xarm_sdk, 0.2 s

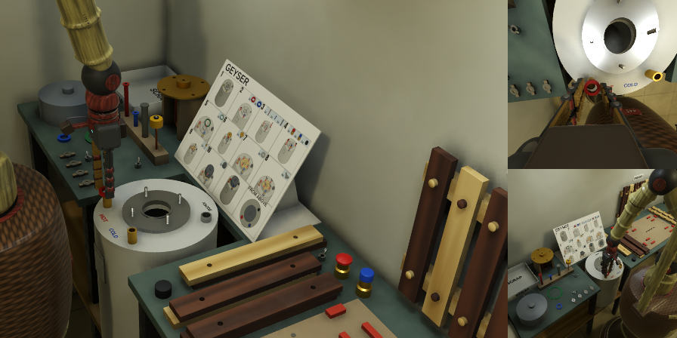R 320 126 82, 0 1 -100, 0 -100 -1, 33. Base. Camera 5 -1181 986, 40 75 -54, 90 -43 7
arm.set_servo_cartesian([320.3, 126.2, 81.7, -179.7, 0.2, 0.2])
arm.set_gripper_position(215)
base.move(0.0, 0.0, 0.0)

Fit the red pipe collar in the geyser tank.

arm.set_servo_cartesian([320.8, 128.4, 79.7, -180.1, 0.0, 0.2])
arm.set_gripper_position(201)
base.move(0.1, 0.0, 0.0)
